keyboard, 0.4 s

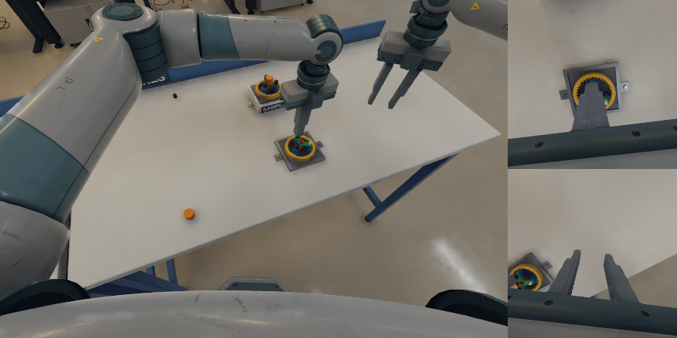R 351 428 494, 0 100 0, 94 0 -33, 43. L 129 498 447, 0 100 0, 94 0 35, 0. Base. Camera 565, 0 84 54, 100 0 0

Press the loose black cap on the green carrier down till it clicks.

L> f8
